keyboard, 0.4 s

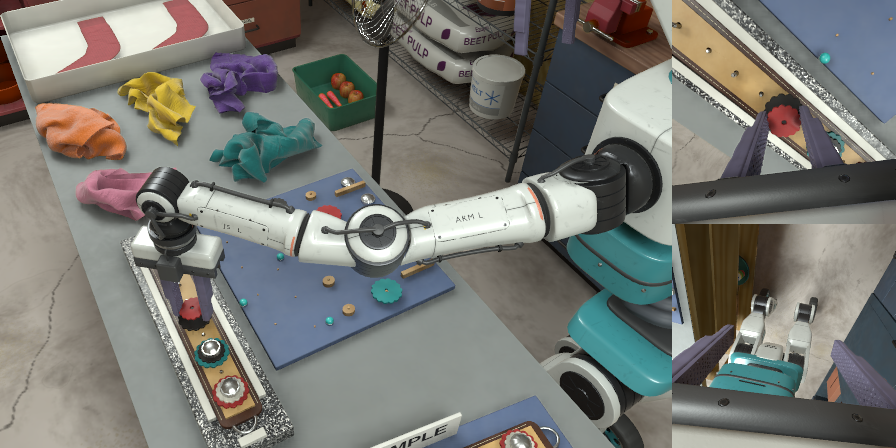R 420 643 1157, 6 95 -31, 83 12 54, 128. L -237 859 658, 0 100 0, 98 0 -20, 41. Base. Camera 923, 0 71 71, 100 0 0

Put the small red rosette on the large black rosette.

L> f7 x1
